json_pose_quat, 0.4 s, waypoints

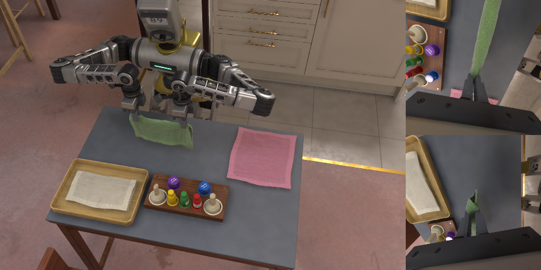R 335 -29 183, 7 0 -100, -99 -11 -7, 10. L 316 161 184, 6 1 -100, -99 -11 -6, 5. Base. Camera 1197 575 1300, -59 -23 -77, -32 95 -3
{"right": {"position": [0.335, -0.029, 0.183], "rotation": [0.022, -0.743, 0.668, -0.025], "gripper": 0.010}, "left": {"position": [0.316, 0.161, 0.184], "rotation": [0.025, -0.745, 0.666, -0.020], "gripper": 0.005}, "base": [0.000, 0.000, 0.000]}

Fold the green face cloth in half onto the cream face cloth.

{"right": {"position": [0.354, -0.095, 0.189], "rotation": [0.043, -0.742, 0.667, -0.043], "gripper": 0.008}, "left": {"position": [0.334, 0.096, 0.189], "rotation": [0.046, -0.744, 0.666, -0.040], "gripper": 0.004}}
